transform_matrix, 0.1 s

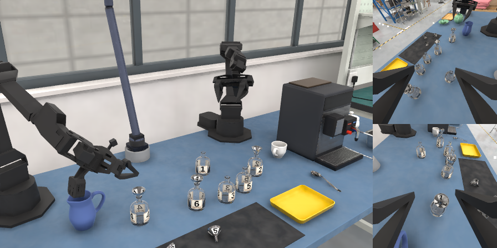R 337 -223 166, 4 77 -64, 99 5 12, 66. L 263 236 266, 44 -69 -58, -89 -43 -15, 66. Camera 1073 -605 631, -73 58 -37, 62 78 1
right matrix: -0.121 0.992 0.038 0.337 0.638 0.049 0.768 -0.223 0.760 0.117 -0.639 0.166; gripper: 0.066
left matrix: 0.148 -0.888 0.435 0.263 -0.582 -0.434 -0.688 0.236 0.800 -0.152 -0.580 0.266; gripper: 0.066

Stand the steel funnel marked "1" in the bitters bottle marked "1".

right matrix: -0.103 0.994 -0.021 0.351 0.599 0.079 0.797 -0.222 0.794 0.069 -0.604 0.150
left matrix: 0.150 -0.888 0.434 0.263 -0.581 -0.435 -0.688 0.236 0.800 -0.149 -0.581 0.266
